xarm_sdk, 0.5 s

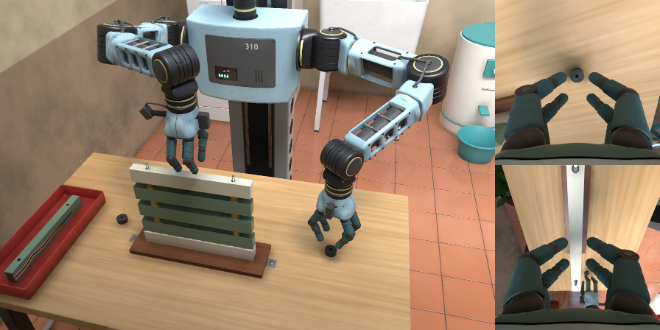R 520 2 276, -1 0 -100, -100 -2 1, 26, tips 19 -21 130, 19 21 131, -19 21 131, -19 -21 130. L 459 314 67, 0 -1 -100, 27 96 -1, 30, tips 19 23 131, 19 -23 131, -19 -23 131, -19 23 131. Base. Camera 1229 346 839, -77 -23 -60, -26 96 -4
right.set_servo_cartesian([520.4, 2.0, 276.4, 179.3, -0.2, -88.9])
right.set_gripper_position(196)
right.move_thumb(18.5, -21.0, 130.3)
right.move_index(18.6, 20.9, 130.8)
right.move_middle(-18.6, 20.8, 130.7)
right.move_ring(-18.6, -21.0, 130.3)
left.set_servo_cartesian([459.0, 313.8, 67.1, -179.7, 0.2, 164.2])
left.set_gripper_position(230)
left.move_thumb(18.8, 23.4, 130.9)
left.move_index(18.6, -23.1, 131.4)
left.move_middle(-18.6, -22.6, 131.1)
left.move_ring(-18.6, 22.7, 131.1)
base.move(0.0, 0.0, 0.0)

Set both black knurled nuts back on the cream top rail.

right.set_servo_cartesian([468.2, -79.6, 281.2, 179.6, -0.1, -65.8])
right.set_gripper_position(222)
right.move_thumb(18.5, -22.7, 131.3)
right.move_index(18.6, 22.0, 130.8)
right.move_middle(-18.6, 22.9, 130.7)
right.move_ring(-18.6, -22.5, 131.3)
left.set_servo_cartesian([459.0, 313.3, 67.2, -179.7, 0.2, 164.2])
left.set_gripper_position(229)
left.move_index(18.6, -22.9, 131.4)
left.move_middle(-18.6, -22.8, 130.4)
left.move_ring(-18.6, 23.0, 131.2)
base.move(-0.2, 0.0, 0.0)
